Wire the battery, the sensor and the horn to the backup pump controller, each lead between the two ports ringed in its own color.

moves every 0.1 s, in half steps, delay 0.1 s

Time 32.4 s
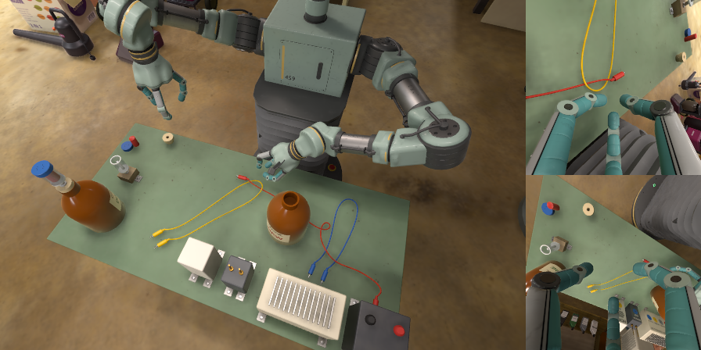C559 R432633388500600500594500465065t500459647i535520646m465521647e404596449 L493693370440579514423438517023t500519646i517490646m483490646e589619338

L399560515501512506500
L411556513499510506500
L442548509499506506500
L477536505
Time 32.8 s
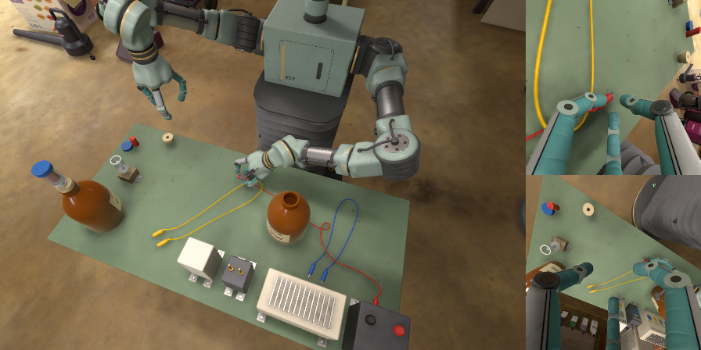C559 R432633388500600500594500465065t500459647i535520646m465521647e404596449 L476704372439577518426436522023t500519646i517490646m483490646e572629338

L509520497500500502500
L525508494
L539502486m500499501
L543498482
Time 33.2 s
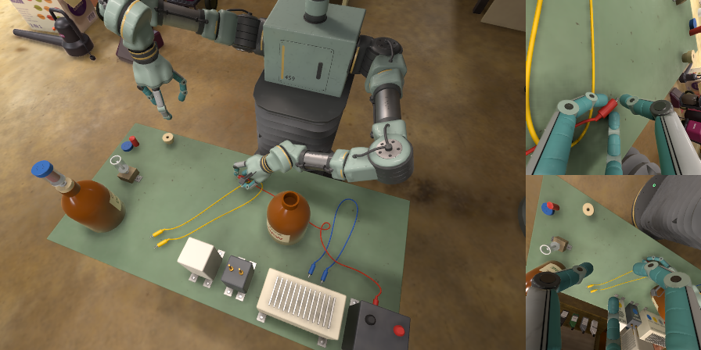C559 R433633388500600500594500465065t500459647i535520646m465521647e404596449 L479706371438576519427435522021t500519646i517492646m483492646e575632338

L539492484502500502500i501497501
L530484490501500506500m499497501
L516476498502500510500
L508472503502500510500
